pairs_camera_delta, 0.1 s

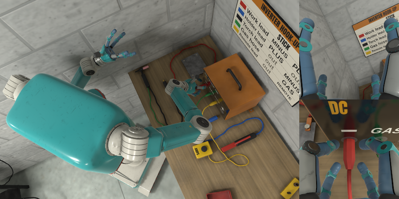R 287 -78 1289, 78 -7 63, -7 98 20, 46, tips 0 -30 123, 30 0 123, 0 30 123, -30 0 123. L -112 -253 1002, 84 -45 -30, 16 74 -66, 126, tips 0 73 123, 73 0 123, 0 -73 123, -73 0 123. Base. Camera 1291, -17 -36 -92

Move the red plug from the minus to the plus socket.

R: position x=+10 y=-2 z=+7 rotation rx=+0.1 ry=-0.1 rz=-0.1 grip=+1 thumb thumb_x=+0 thumb_y=+0 thumb_z=+0 index index_x=+0 index_y=+0 index_z=+0 middle middle_x=+0 middle_y=+0 middle_z=+0 ring ring_x=+0 ring_y=+0 ring_z=+0 | L: position x=+0 y=+0 z=+0 rotation rx=+0.1 ry=+0.0 rz=+0.0
